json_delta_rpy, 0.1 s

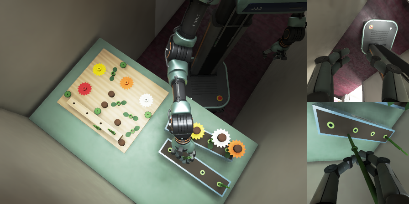R 624 -315 210, 49 12 -86, 24 93 26, 0, tips 0 -10 145, 12 9 147, -12 3 145. L 55 254 -12, 0 3 -100, 1 -100 -3, 39, tips 0 29 145, 12 -28 147, -12 -28 147. Base. Camera 628 -448 1168, -25 1 -97, 2 100 1

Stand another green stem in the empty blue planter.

{"right": {"position": {"x": 8.7, "y": 12.5, "z": -2.7}, "rotation": {"roll": 0.0, "pitch": 0.1, "yaw": 4.0}}, "left": {"position": {"x": 0.2, "y": 0.3, "z": -0.1}}}
